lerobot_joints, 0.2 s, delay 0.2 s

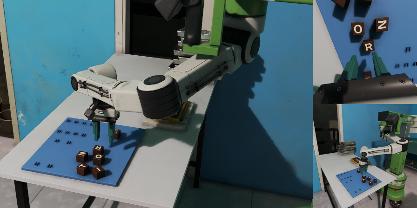R joints -69 82 103 106 -79 -79 49, 729 104 69, 0 -1 -100, 100 4 0, 40. Torso joints 387. Base. Camera 288 1256 811, 20 -87 -45, -97 -24 4
{"j1.pos": -69.0, "j2.pos": 82.3, "j3.pos": 103.3, "j4.pos": 105.9, "j5.pos": -79.2, "j6.pos": -79.5, "j7.pos": 49.2, "grip.pos": 43, "t1.pos": 386.9, "forward.pos": 0.0, "left.pos": 0.0, "turn_left.pos": 0.0}

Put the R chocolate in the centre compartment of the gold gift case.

{"j1.pos": -69.6, "j2.pos": 82.0, "j3.pos": 103.8, "j4.pos": 101.7, "j5.pos": -79.3, "j6.pos": -78.2, "j7.pos": 53.7, "grip.pos": 43, "t1.pos": 386.6, "forward.pos": 0.0, "left.pos": 0.0, "turn_left.pos": 0.0}
